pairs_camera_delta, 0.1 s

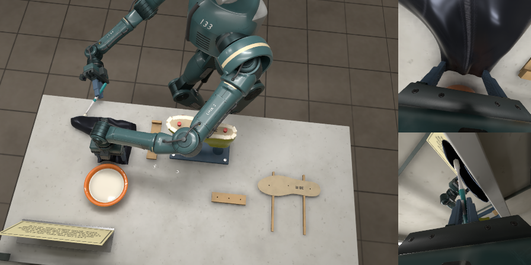R -410 -156 1441, 22 89 -40, 37 30 88, 11. L -341 93 1369, -6 45 89, 99 10 2, 85. Base. Camera 1346, 4 -37 -93

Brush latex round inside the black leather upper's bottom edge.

R: position x=+7 y=-15 z=+7 rotation rx=+3.8 ry=-8.0 rz=+1.2 grip=-11 | L: position x=+1 y=+2 z=+3 rotation rx=+0.0 ry=+0.1 rz=+0.0 | base forward=+0 left=+0 turn_left=+0.0
